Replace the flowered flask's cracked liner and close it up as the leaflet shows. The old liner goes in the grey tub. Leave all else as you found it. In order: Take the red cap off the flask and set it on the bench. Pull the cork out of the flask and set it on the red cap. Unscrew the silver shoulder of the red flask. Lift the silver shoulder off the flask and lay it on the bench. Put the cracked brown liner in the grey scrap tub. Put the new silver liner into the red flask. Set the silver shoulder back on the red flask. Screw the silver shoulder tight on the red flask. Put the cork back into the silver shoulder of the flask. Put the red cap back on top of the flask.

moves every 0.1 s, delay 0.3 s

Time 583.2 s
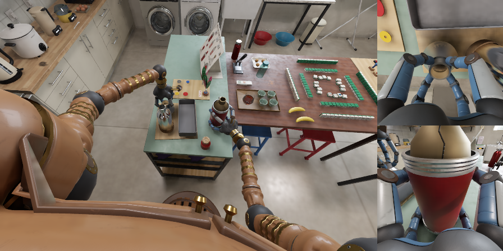C560 R549728405457515589568570521145t500416679i578504679m505581679r419496679e566678246 L455728427500600499571499429049t500533678i533500678m500464679r465500678e398627345 E516559

Rt502516501
Rt502516501
Rt502516501 L501500499t500487494i478497489m504523489r520499490
Rt502516501 Lt500496498i492499497m501508497r507500497
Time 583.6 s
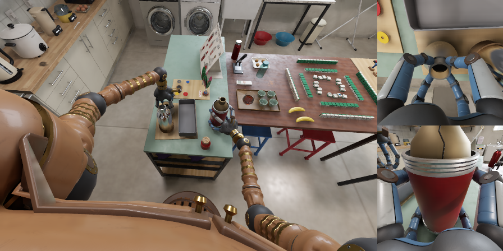C560 R549728405457515589568570521145t500416679i578504679m505581679r419496679e566678246 L455730428500600500571500429049t500533678i533500678m500464679r465500678e399628345 E516559

Rt502516501 L501499499500499500500t500501500i501500500m500499500r499500500
Rt502516501 L501499499500500500500t500501500i502500500r499500500
Rt502516500 Lt500501500i502500500m500498500r498500500
Rt502516500 L501498499t500502500i502500500m500498500r498500500
Rt502516501 L500497499t500506500i506500500m500494500r494500500
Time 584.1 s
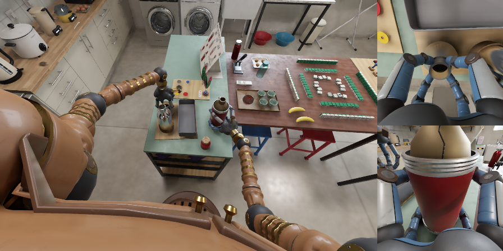C560 R549728405457515589568570521145t500415679i578504679m505581679r419496679e566678246 L456730428500600500571500430051t500534678i534500678m500463679r464500678e399628345 E516559

Rt502516501 L500492499t500510500i510500500m500491500r491500500
Rt502516501 L501486498500501500500m500493500r493500500
Rt502516501 L501483498
Rt502516501 L501483499500501500500
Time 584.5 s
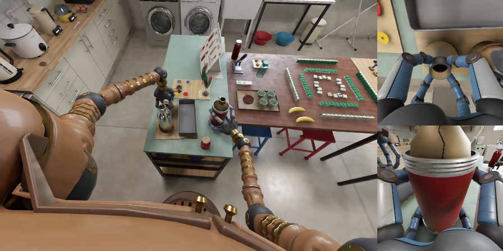C560 R549728405457515589569570521145t500416679i578504679m505581679r419496679e566678246 L456730428500600500571500429058t500538678i537500678m500460679r461500678e399628345 E516559

Rt502516501 L500489499
Rt502516500 L500495499
Rt502516500
Rt502516501
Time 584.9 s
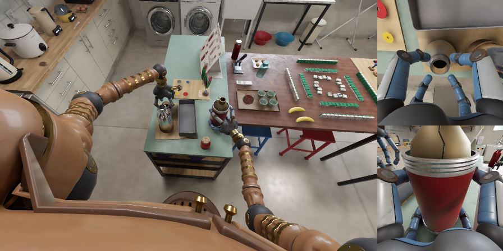C560 R549728405457515589568570521145t500416679i578504679m505581679r419496679e566678246 L456724427500600500570500428073t500546678i545500678m500453679r454500679e397626345 E516559

Rt502516501
Rt502516501
Rt502516501 L501499499
Rt502516501 L502499499
Rt502516501
Rt502516500
Rt502516500
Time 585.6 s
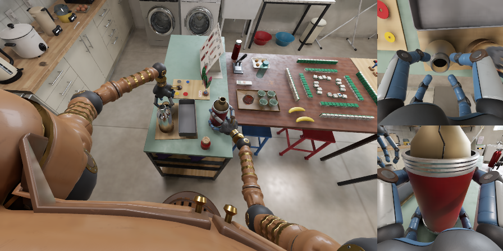C560 R549728405457515589568570521145t500416679i578504679m505581679r419496679e566678246 L456723428500600500570500428073t500546678i546500678m500453679r454500679e397626345 E516559

Rt502516501
Rt502516501 Lt500504502i506500502m500497501r494500502
Rt502516501 Lt500518505i526500505m500482504r474500505
Rt502516501 Lt500541505i567500498m500460504r440500500
Rt502516501 Lt500552500i577500487m500449500r425500488
Rt502516501 Lt500542495i563500479m500458496r435500479
Rt502516500 Li530500485m500474495r459500478
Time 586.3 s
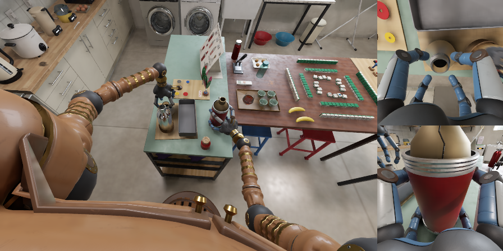C560 R549728405457515589568570521145t500416679i578504679m505581679r419496679e566678246 L456723428500600500570500428085t500553681i555500681m500448681r445500681e397626345 E516559

Rt502516500 Lt500509497i516500489r481500487
Rt502516501 Li511500491r490500492
Rt502516501
Rt502516501
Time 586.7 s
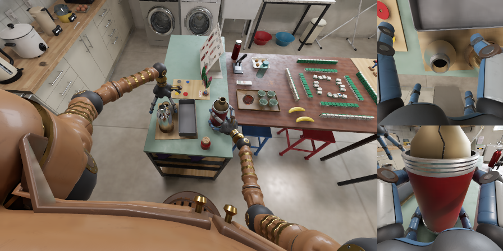C560 R549728405457515589568570521145t500416679i578504679m505581679r419496679e566678246 L456723428500600500570500428193t500607680i635500666m500394680r364500666e397626345 E516559

Rt502516501 L500491499501501500500t500491500m500506500e499494504
Rt502516501 L500477499501503501500t500487500m500511500e494488504
Rt502516501 L501463498500505501500t500489500m500511500e492483506
Rt502516500 L503452497500507501500t500492500m500510499e490479507
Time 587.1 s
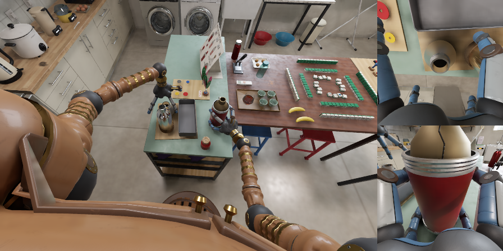C560 R549728405457515589568570521145t500416679i578504679m505581679r419496679e566678246 L456723428500600500570500428195t500611679i645500658m500390679r355500658e397626345 E516559

Rt502516500 L505446497501509501500t500494500m500510499e490475509
Rt502516501 L507444497501511501500t500495500m500510500e492473510
Rt502516501 L510444496501514502500t500495500m500512500e496473512
Rt502516501 L514446496501516503500t500493500m500512500e499472513
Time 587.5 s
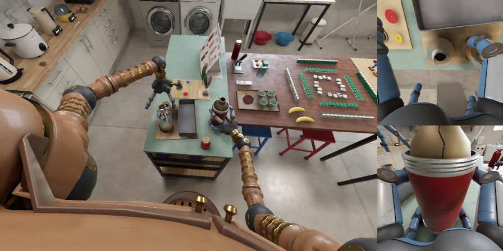C560 R549728405457515589568570521145t500415679i578504679m505581679r419496679e566678246 L456709427499600502564502423173t500596679i646500657m500404679r355500658e392619347 E516559

Rt502516501 L517451494501517503500t500492500m500511500e503473514
Rt502516501 L518456494501518502500t500492500m500512500e505474513
Rt502516501 L519462493501519502500t500493500m500512500e506477512
Rt502516500 L520468493501519503500t500493500m500512500e509480512
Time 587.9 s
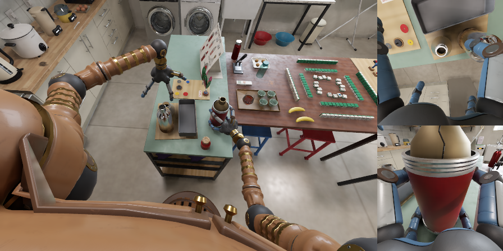C560 R549728405457515589568570521145t500416679i578504679m505581679r419496679e566678246 L460685426497600505547506412150t500588679i646500657m500418679r354500658e387607350 E516559

Rt502516500 L521473493502518503500t500492500m500512500e510483511
Rt502516501 L521477493502518502500t500491500m500512500e509483510
Rt502516501 L521480492502519502500t500491500m500512500
Rt502516501 L521482492502519503500t500489500m500512500
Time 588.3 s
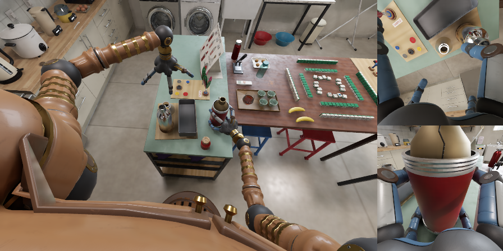C560 R549728405457515589568570521145t500416679i578504679m505581679r419496679e566678246 L468668424495599509520510403126t500578679i646500657m500432679r354500658e388597355 E516559

Rt502516501 L522485492502518503500t500488500m500512500
Rt502516501 L522487493502518502500t500488500m500512500
Rt502516501 L523489493502519502500t500487500m500506500
Rt502516500 L523491492502518502500t500487500m500505500
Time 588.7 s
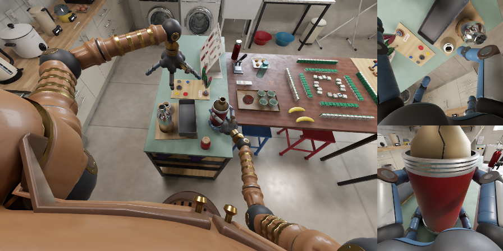C560 R549728405457515589569570521145t500416679i578504679m505581679r419496679e566678246 L477660421494599514491513401100t500566679i646500657m500447679r354500658e391590358 E516559

Rt502516500 L522492491502518502500t500487500e513490508
Rt502516501 L523493492502518503500t500497499i499500501m500507498e513488508
Rt502516501 L523495492502519503500t500492496i496500504m500515494r505500504
Rt502516501 L524496492502519502500t500497499i501500500m500503499r499500500
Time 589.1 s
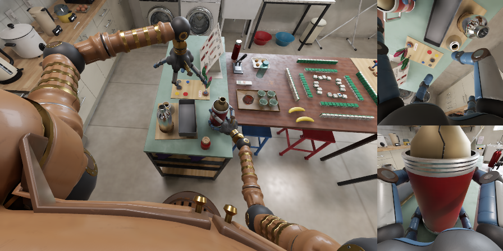C560 R549728405457515589568570521145t500415679i578504679m505580679r419496679e566678246 L486655419495598518464515408072t500549679i646500657m500457679r354500658e396587361 E516559

Rt502516501 L523497492502518502500t500491498i497500503m500507498r503500503
Rt502516501 L523498492502518502500t500488497i493500506m500511496r507500506
Rt502516501 L523499491502519502500t500502502i501500499m500493503r498500499e514494506
Rt502516500 L523500491502519502500
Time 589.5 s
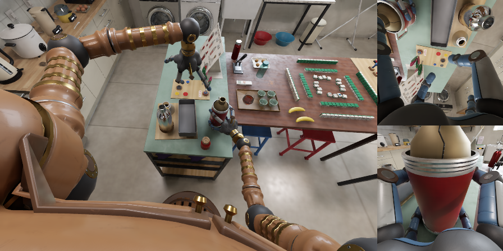C560 R549728405457515589568570521145t500415679i578504679m505580679r419496679e566678246 L496653416497597523438516423052t500540677i644500659m500468676r357500660e401583364 E516559

Rt502516500 L524499491502518502500
Rt502516501 L523500492502518502500
Rt502516501 L523501492503518502500i501500499
Rt502516501 L523501492503519502500e515495505
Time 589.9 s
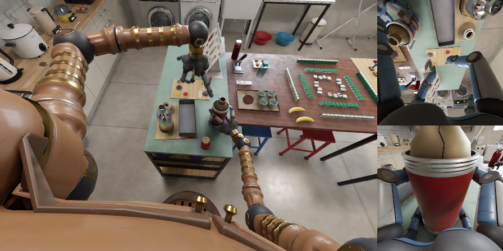C560 R549728405457515589568570521145t500415679i578504679m505581679r419496679e566678246 L506653413500597526418515444054t500538678i644500660m500465678r356500660e406580366 E516559

Rt502516501 L523501492502519502500
Rt502516501 L523502492502518502500
Rt502516501 L522504492502518502500
Rt502516500 L522504492502519502500
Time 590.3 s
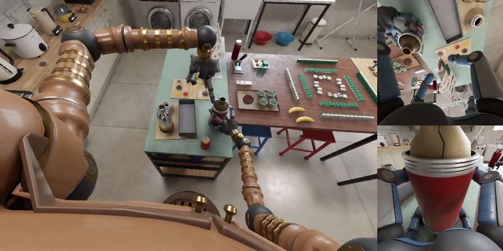C560 R549728405457515589569570521145t500415679i578504679m505580679r419496679e566678246 L516654410504596529406513470060t500540679i646500658m500461679r354500658e412579368 E516559

Rt502516500 L522505492502519502500
Rt502516501 L522505492503518502500e514499503
Rt502516501 L522507492503518502500e514498503
Rt502516501 L521508493502518502500
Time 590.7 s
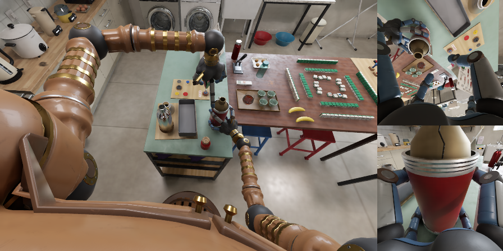C560 R549728405457515589568570521145t500415679i578504679m505580679r419496679e566678246 L526655408509595529401510498060t500540679i646500658m500460679r354500658e417578370 E516559

Rt502516501 L521511493502518502500
Rt502516501 L521514493502519502500
Rt502516501 L520519493502519502500
Rt502516500 L517525494502517502500e515509501
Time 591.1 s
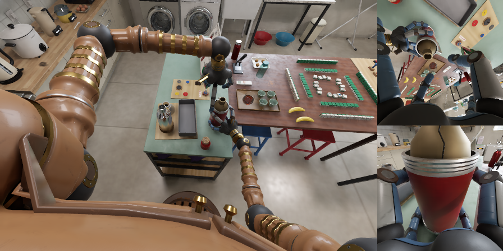C560 R549728405457515589568570521145t500415679i578504679m505580679r419496679e566678246 L536659405514595529404506526060t500540679i646500658m500460679r354500658e424578371 E516559

Rt502516500 L513527494502514501500
Rt502516501 L507524496502509501500
Rt502516501 L503517498501505500500
Rt502516501
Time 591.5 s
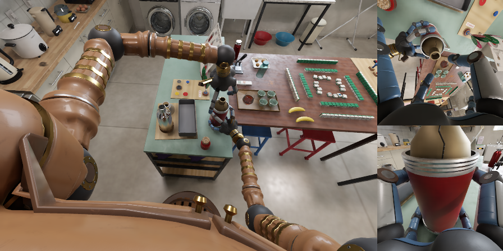C560 R549728405457515589568570521145t500415679i578504679m505580679r419496679e566678246 L545667403518594527415501552060t500540679i646500658m500460679r354500658e430581372 E516559

Rt502516501
Rt502516501
Rt502516501
Rt502516500 L501505500t500498500m500501500
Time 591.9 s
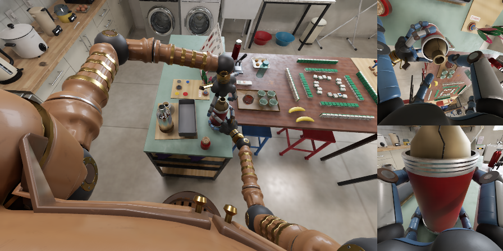C560 R548728405457515589568570521145t500415679i578504679m505580679r419496679e565678246 L547675402520594527420500560060t500540679i646500658m500460679r354500658e432584372 E516559

Rt502516500 L503516503
Rt502516501 L503524505t500499500
Rt502516501 L502526505e509514498
Rt502516501 L501524502
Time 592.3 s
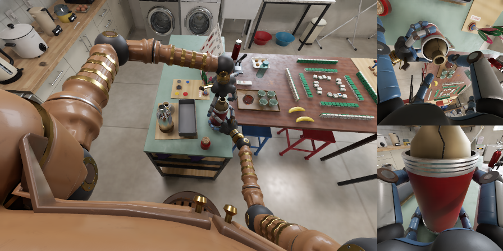C560 R549728405457515589568570521145t500416679i578504679m505581679r419496679e566678246 L547677402520594527420500560059t500539679i646500658m500461679r354500658e432585372 E516559

Rt502516501 L501519500
Rt502516501 L500513498t500494500m500506500
Rt502516500 L500505498500499500500t500488500m500512500
Rt502516500 Lt500488500m500512500
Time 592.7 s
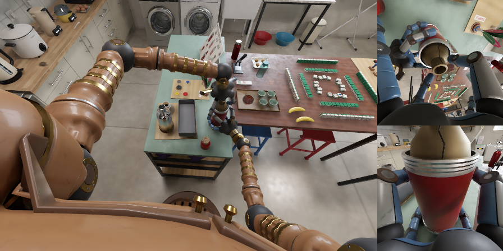C560 R548728405457515589568570521145t500415679i578504679m505580679r419496679e565678246 L548688404520594527420500560058t500539679i646500658m500461679r354500658e435591371 E516559

Rt502516501 L500499499500501500500t500495498i499500501m500508497r501500501
Rt502516501 Lt500491495i493500506m500515492r507500506
Rt502516501 Lt500488493m501519490
Rt502516501 Lt500485493i492500506m500521490r508500506
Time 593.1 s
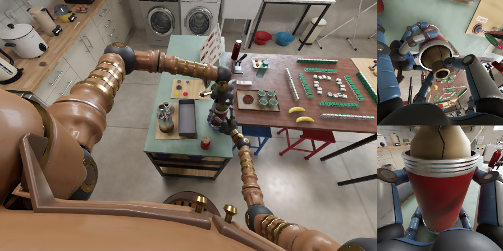C560 R548728405457515589569570521145t500416679i578504679m505581679r419496679e566678246 L548690404520594527420500559037t500528679i646500658m500471680r354500658e436593370 E516559

Rt502516501 Lt500485493i492500506m500521490r508500506
Rt502516501 Li492500506m499521489r508500506
Rt502516500 Li492500505r508500505
Rt502516500 Li492500505r508500505
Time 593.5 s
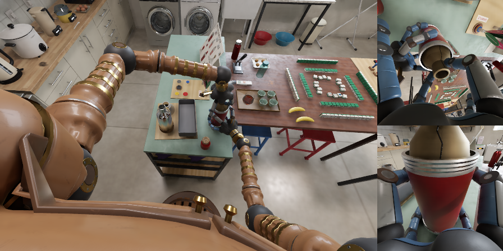C560 R548728405457515589569570521145t500415679i578504679m505580679r419496679e566678246 L548691404520594527420500560034t500527678i637500664m500473678r362500664e436593370 E516559

Rt502516501 Li492500505r508500505
Rt502516501 L500496499i492500505r508500505
Rt502516501 L500484499i492500504r508500504
Rt502516501 L499471499
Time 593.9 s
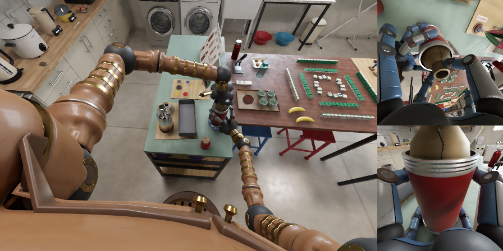C560 R548728405457515589569570521145t500416679i578504679m505581679r419496679e566678246 L548691404520594527420500560034t500527678i628500671m500473678r372500671e436593370 E516559

Rt502516501 L499460499e496478504
Rt502516500 L500455498500499500500i496500501r504500501e497475504
Rt502516500 L500453499e499474504
Rt502516501 L500454499e498475503
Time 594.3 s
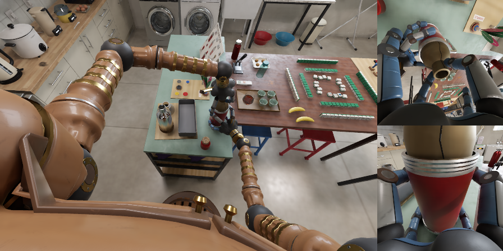C560 R548728405457515589568570521145t500415679i578504679m505580679r419496679e565678246 L548685404520594527420500560034t500527678i619500676m500473678r381500676e434590371 E516559

Rt502516501 L500454499e498476502
Rt502516501 L500453499e500474502
Rt502516501 L500454499e499476501
Rt502516501e502500503 L500453499500499500500e500476501
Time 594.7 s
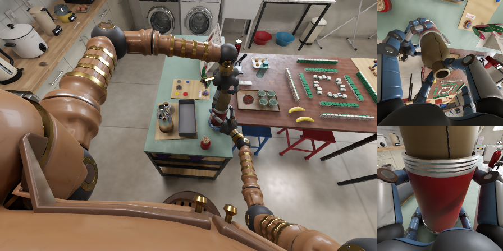C560 R548728405457515589569570521145t500416679i578504679m505581679r419496679e566678246 L548663404520594527420500559034t500527678i615500677m499473678r385500677e432579372 E516559

Rt502516500 L496449501500496500500e501472500
Rt502516500 L491448502500493500500e498474499
Rt502516500 L482450506499491500500e490473497
Rt502516501 L471456510499489501500
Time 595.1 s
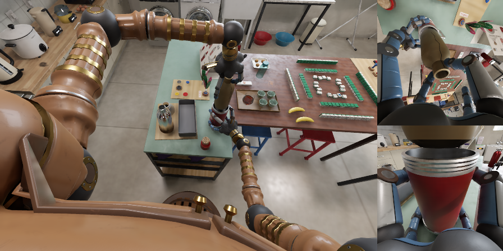C560 R549728405457515589568570521145t500415679i578504679m505580679r420496679e566678246 L548643404520594527419500558034t500527678i615500677m499473678r385500677e431568373 E516559

Rt502516501 L461466515499489501500
Rt502516501 L455476517499490500500
Rt502516501 L451487519500491500500e466495492
Rt502516501 L449495519500492501500e467496491
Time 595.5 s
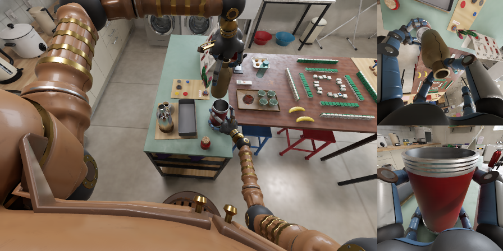C560 R548727405457515589568570521145t500415679i578504679m505580679r419496679e565678246 L538622408515594529411500546034t500527678i615500677m499473678r385500677e425555371 E516559

Rt502516501 L451505518500491501500e469502491
Rt502516500 L454516517499490500500e473510492
Rt502516500 L460527515499490500500e479515494
Rt502516501 L467536513500490501500e485519496
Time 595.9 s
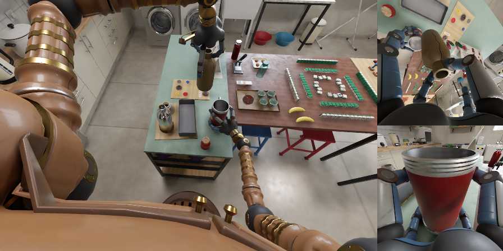C560 R549728405457515589569570521145t500415679i578504679m505580679r419496679e566678246 L517619417511595531406500534034t500527678i615500677m499473678r385500677e410552367 E516559

Rt502516501 L475544509500490501500e490525498
Rt502516501 L482548506500490501500e496527500
Rt502516501 L488550504500491501500e501527502
Rt502516501 L493551501500492500500e505531502
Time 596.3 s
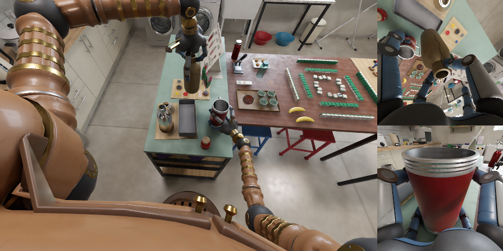C560 R549728405457515589569570521145t500415679i578504679m505580679r419496679e566678246 L500632424507595531402501519034t500527678i615500677m499473678r385500677e399558364 E516559

Rt502516501 L496550499501492500500e507531502
Rt502516500 L498547499501493500500e509529502
Rt502516500 L500536498500495500500e509522502
Rt502516501 L501524498e506515501
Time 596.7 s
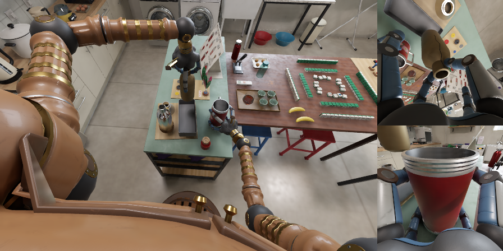C560 R549728405457515589569570521145t500415679i578504679m505580679r419496679e566678246 L494656426502595530400500505034t500527678i615500677m499473678r385500677e398570364 E516559

Rt502516501 L501510499501499500500
Rt502516501 Lt500485492m501521489
Rt502516501
Rt502516501
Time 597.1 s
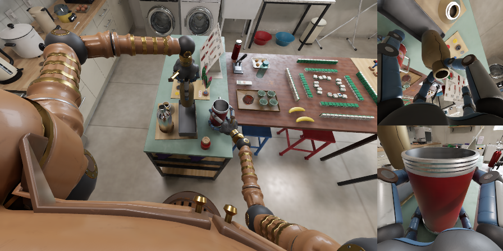C560 R549728405457515589569570521145t500415679i578504679m505580679r419496679e566678246 L494671426500595531400500499034t500527678i615500677m499473678r385500677e400580364 E516559

Rt502516501 L500500498
Rt502516500 L499510498
Rt502516500 L499522499500499500500
Rt502516501 L499529499
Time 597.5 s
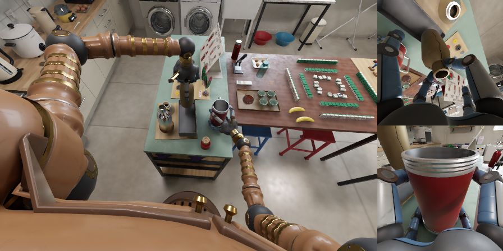C560 R549728405457515589569570521145t500415679i578504679m505580679r419496679e566678246 L494671426500595531400500499034t500527678i615500677m500473678r385500677e400580364 E516559

Rt502516501 L500532498e508518500
Rt502516501 L501531492e506517499
Rt502516501 L502526484e504517498
Rt502516501 L501515471501500500500e497512496
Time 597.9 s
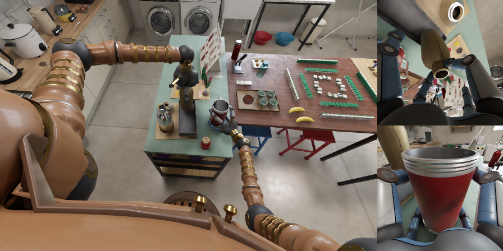C560 R549728405457515589569570521145t500415679i578504679m505580679r419496679e566678246 L493681426500595531400500498034t500527678i615500677m500473678r385500677e401586364 E516559

Rt502516501 L501504461502500500500e491506495
Rt502517500 L501502456502500500500e492506495
Rt502516500 L501507456e495510495
Rt502516501 L502512457501500501500e496513495
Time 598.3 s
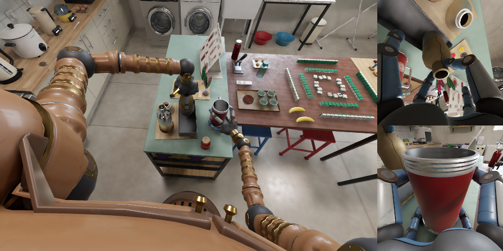C560 R549728405457515589569570521145t500415679i578504679m505580679r419496679e566678245 L493691418500595532400500498034t500526678i615500677m500473678r385500677e401592362 E516559

Rt502516501 L501516459501500501500e498515495
Rt502516501 L501522461501500500500e500519494
Rt502516501 L500527464e501522493
Rt502516501 L500533470501500501500e504525493
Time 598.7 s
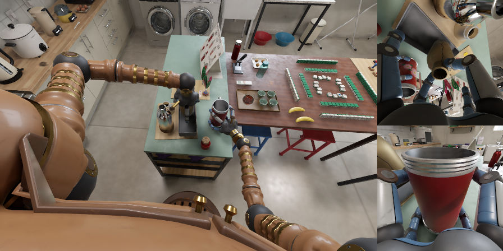C560 R549728406457515589568570521145t500416679i578504679m505580679r419496679e566678247 L494694400500594535400500498034t500526678i615500677m499473678r385500677e397595360 E516559

Rt502516500 L500536476502500501500e507526493
Rt502516500 L501537483502500500500e507524493
Rt502516500 L501535490502500500500e508522494
Rt502516501 L500535495503500500500e507522493
